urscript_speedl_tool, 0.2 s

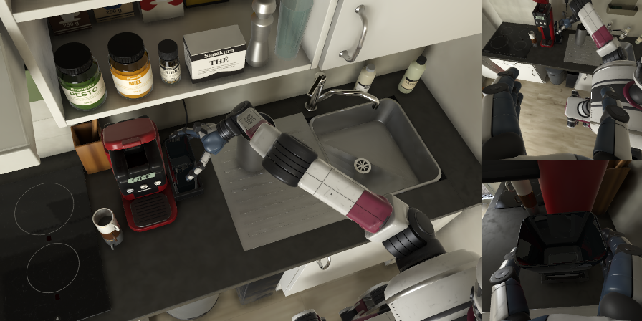R -102 1162 674, -78 58 -25, -31 -2 95, 126, tips 0 -72 145, 23 68 147, 0 74 147, -23 68 147. L 333 714 -10, -39 64 66, 89 7 45, 126, tips 0 76 145, 23 -74 147, 0 -74 147, -23 -74 147. Camera 1322, 5 87 50, 100 -6 0

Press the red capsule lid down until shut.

speedl(in_tool([0.008, 0.000, -0.021, 0.00, 0.00, 0.00]), a=5) # right
rq_move(0) # right
set_thumb([0.000, 0.000, 0.000]) # right
set_index([0.000, 0.000, 0.000]) # right
set_middle([0.000, -0.015, -0.001]) # right
set_ring([0.000, 0.005, 0.001]) # right
speedl(in_tool([0.000, 0.000, 0.000, 0.00, 0.00, 0.00]), a=5) # left
rq_move(0) # left
set_thumb([0.000, 0.000, 0.000]) # left
set_index([0.000, 0.000, 0.000]) # left
set_middle([0.000, 0.000, 0.000]) # left
set_ring([0.000, 0.000, 0.000]) # left
